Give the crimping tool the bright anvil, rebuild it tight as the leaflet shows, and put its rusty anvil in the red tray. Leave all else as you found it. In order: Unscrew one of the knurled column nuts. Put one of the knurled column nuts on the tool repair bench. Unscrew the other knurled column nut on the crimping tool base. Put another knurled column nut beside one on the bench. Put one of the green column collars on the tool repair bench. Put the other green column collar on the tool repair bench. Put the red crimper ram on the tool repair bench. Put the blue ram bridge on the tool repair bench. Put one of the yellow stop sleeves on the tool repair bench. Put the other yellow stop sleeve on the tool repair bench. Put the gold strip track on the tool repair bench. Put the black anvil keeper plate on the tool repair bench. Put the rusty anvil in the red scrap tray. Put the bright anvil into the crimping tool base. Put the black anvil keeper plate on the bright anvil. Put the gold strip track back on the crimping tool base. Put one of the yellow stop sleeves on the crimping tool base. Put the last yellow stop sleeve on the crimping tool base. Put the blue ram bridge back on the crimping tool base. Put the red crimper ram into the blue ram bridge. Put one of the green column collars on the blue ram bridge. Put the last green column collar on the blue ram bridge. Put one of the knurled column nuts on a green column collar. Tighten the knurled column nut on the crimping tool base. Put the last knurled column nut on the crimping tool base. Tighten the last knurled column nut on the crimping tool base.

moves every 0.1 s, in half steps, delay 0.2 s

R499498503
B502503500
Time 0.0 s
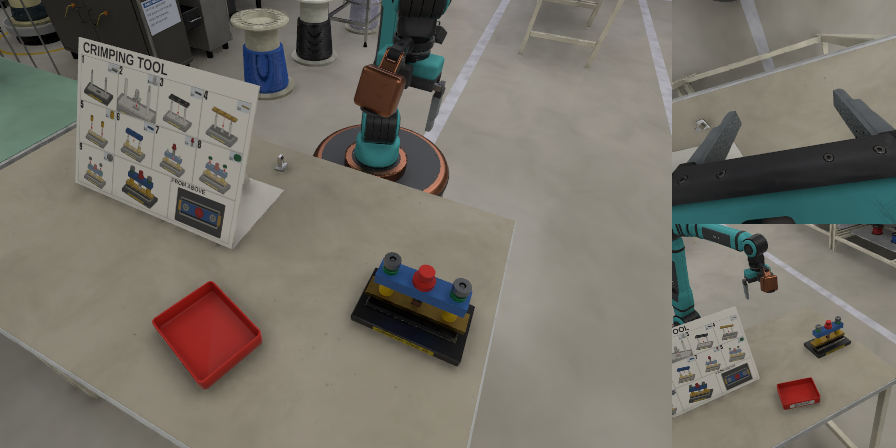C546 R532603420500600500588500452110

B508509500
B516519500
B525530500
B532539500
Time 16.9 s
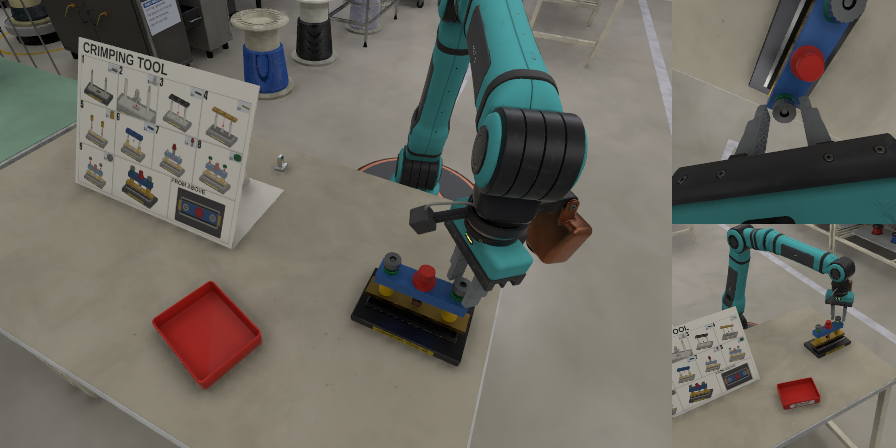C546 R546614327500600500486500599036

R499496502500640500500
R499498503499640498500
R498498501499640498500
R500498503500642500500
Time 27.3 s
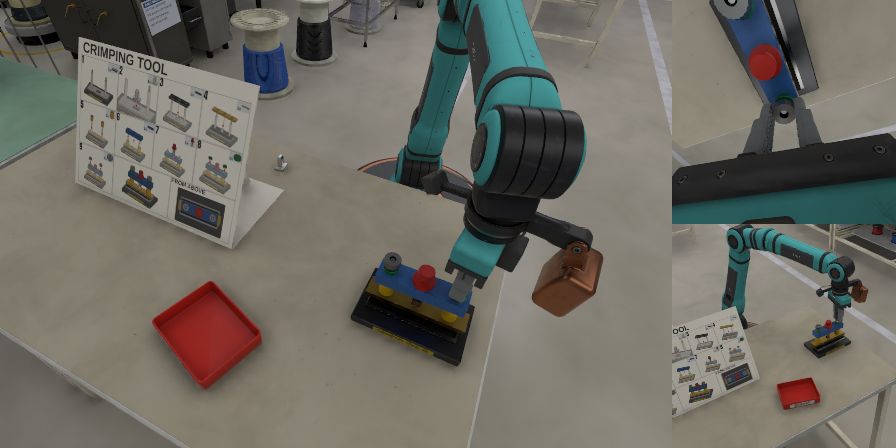C546 R545614328500600500547500588024

R500496502500358500500
R502496502500360500500
R501496503500360500500
R501496503498366499500
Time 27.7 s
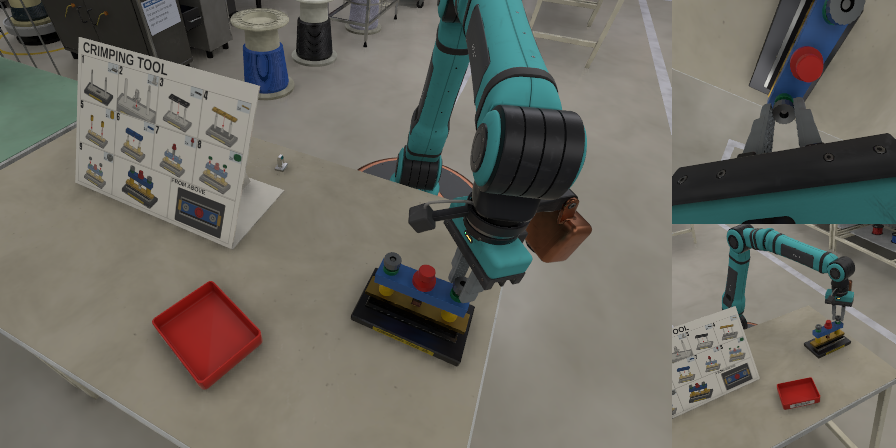C546 R545614327500600500466500594024

R500496503500404500500
R499496503500458500512
R502496504500532500500
R502498504500590500500
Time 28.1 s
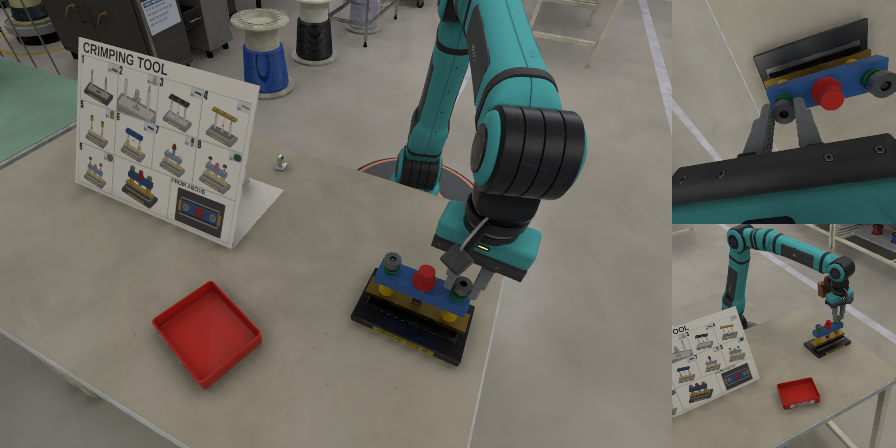C546 R545614327500600500410501543024

R499498503500628500500
R498498501500640500500
R497498503499642499500
R498498503498642499500
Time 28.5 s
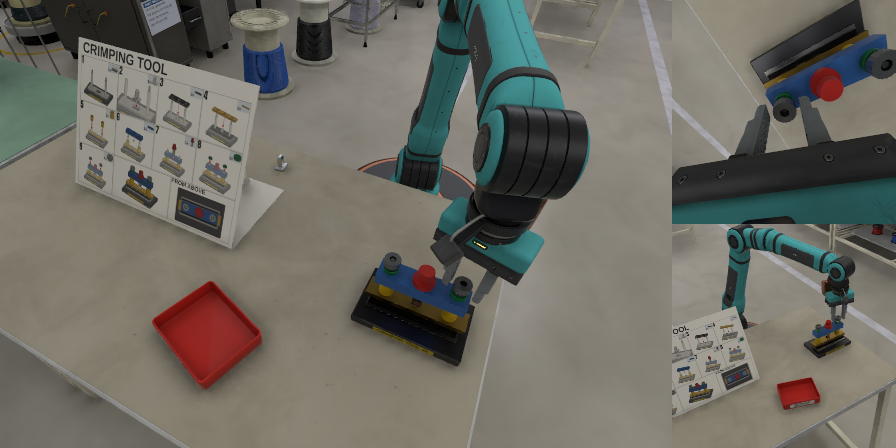C546 R546614327500600500430500572036

R499496504498642499500
R500496502500640500500
R500496502500640498500
R501498502499640498500
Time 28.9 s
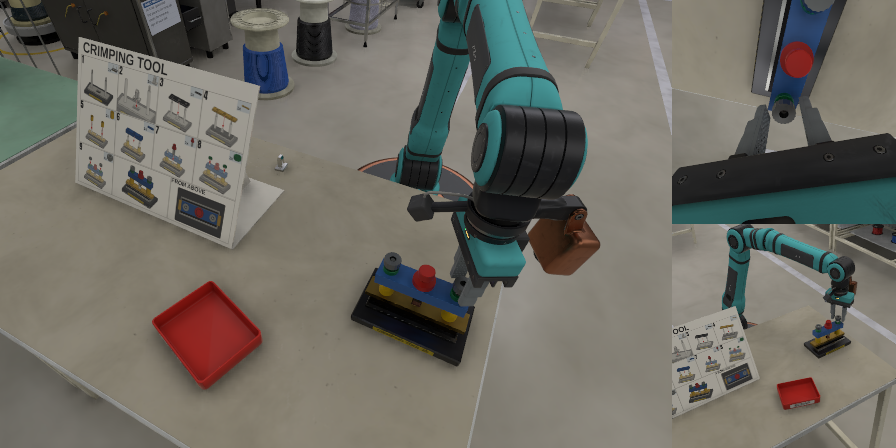C546 R545614327500600500507500600036

R499498503499642498500
R500498503500642500500
R499496504500642500500
R500496504500642500500
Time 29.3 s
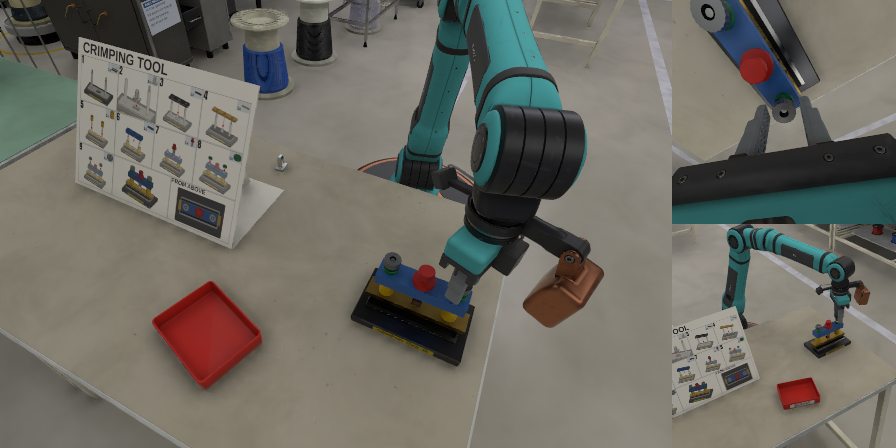C546 R546614327501600500578500562036

R499496504500642500500
R500498502500642500500
R498498502500640500500
R499498503500640500500
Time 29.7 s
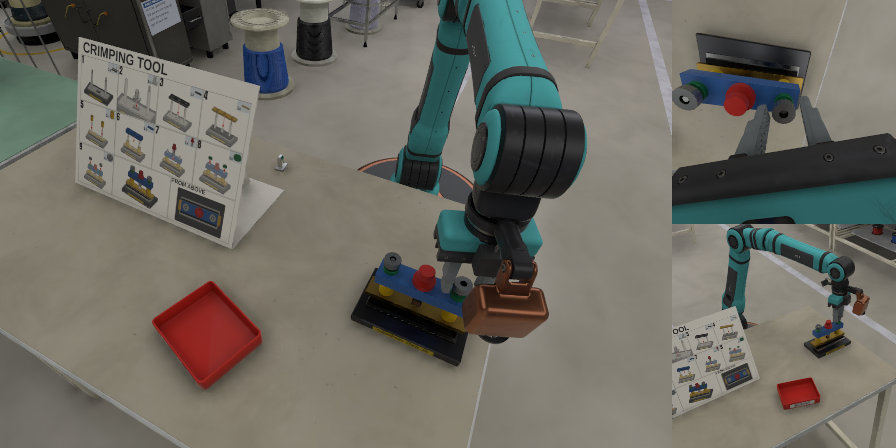C546 R546614328501600500598499483036

R499496503500640500500
R500496503501642499500
R501496503501642498500
R499498502501642498500
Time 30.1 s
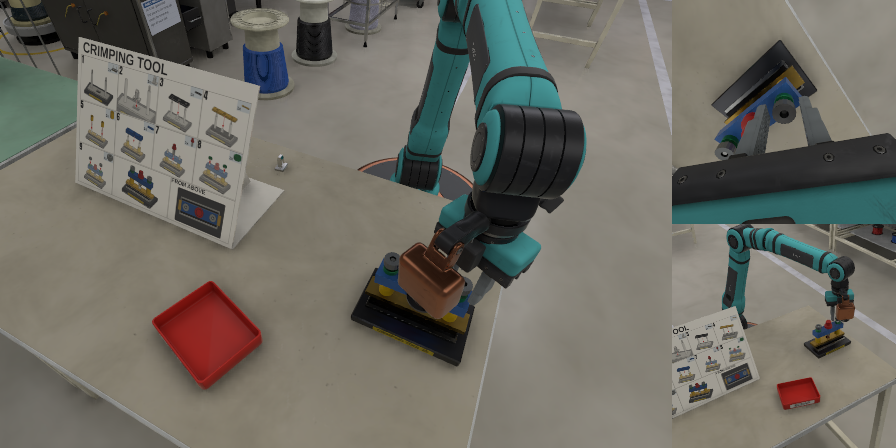C546 R545614328500600499553499415036

R500498502502640500500
R498498502502640500500
R499496502502642499500
R499496503500634500500
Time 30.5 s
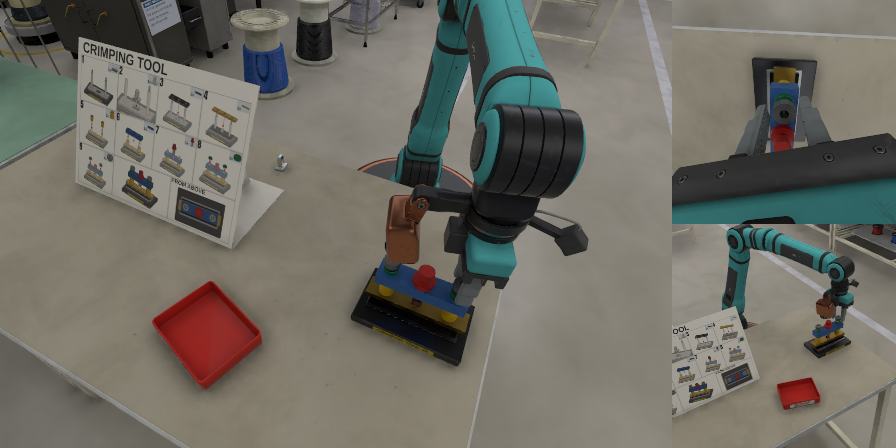C546 R546614327501600499473499404036

R500496503500596500500
R500498503500542500464
R499498502500470500500
R499498502500414500500
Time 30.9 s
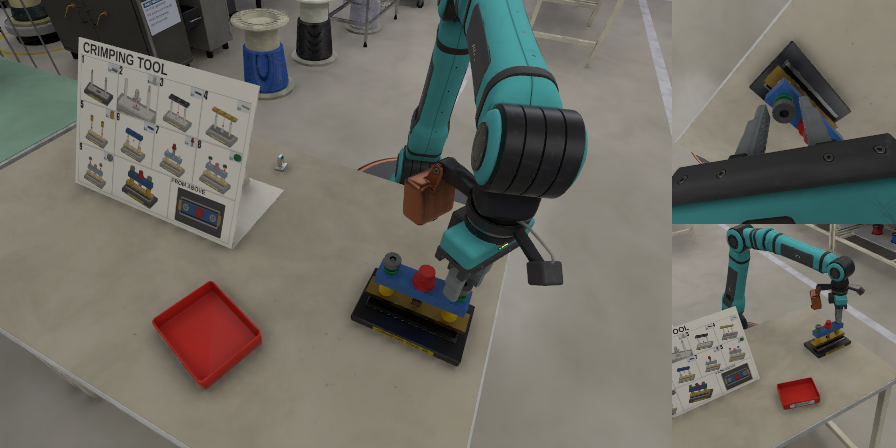C546 R546614327500600499413500451036

R501496503500378500500
R500496503500368500500
R500496503500366500500
R499496503500366500500
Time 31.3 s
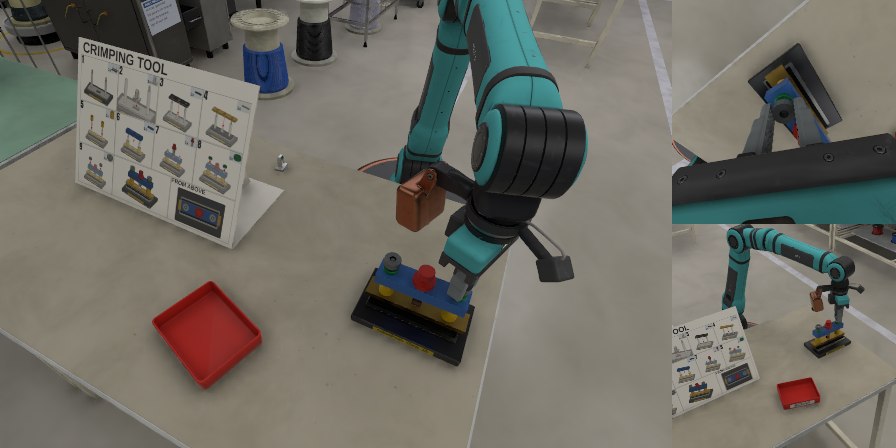C546 R546614327500600500434500425025

R499496503498366501500
R500496502498366500500
R500496502498366500500
R499496502498366499500
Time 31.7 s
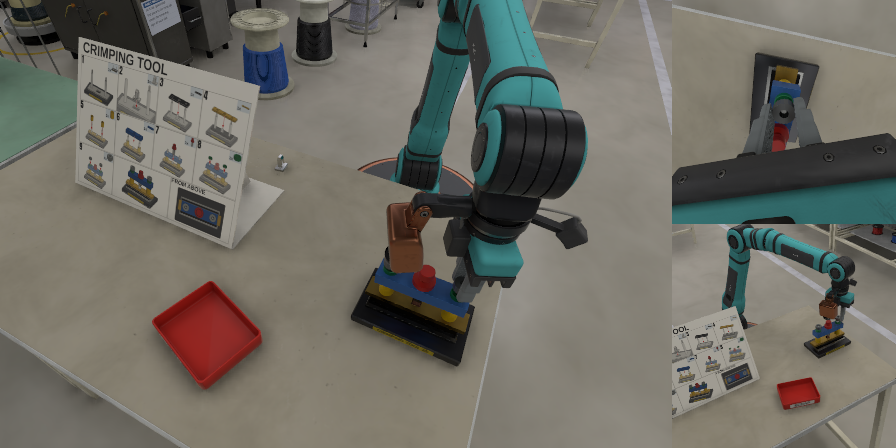C546 R546614327501600500507500400025

R499496502497366501500
R500496503497366500500
R500496503497366500500
R501494502500366500500
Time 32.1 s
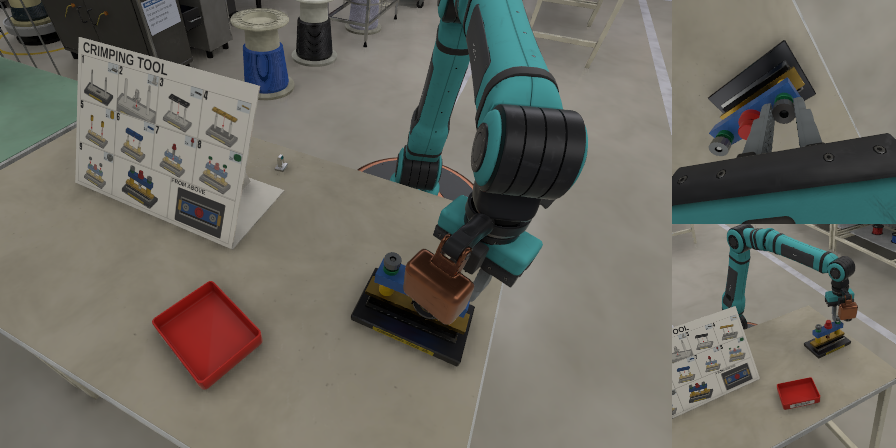C546 R546614328500600500576500435025

R501494502500366500500
R500494502498366500500
R500494502498366500500
R499494502498366499500
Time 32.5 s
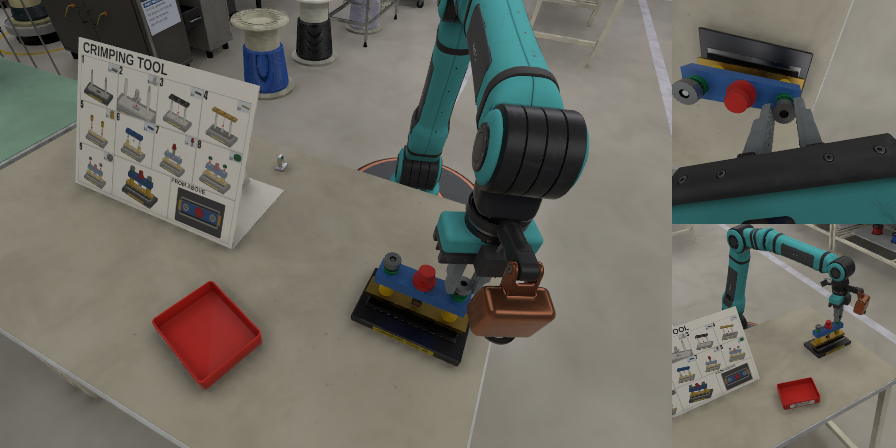C546 R545614328500600500600500509025

R501494503500366500500
R500494503498366499500
R501494502500366500500
R499494503500366500500
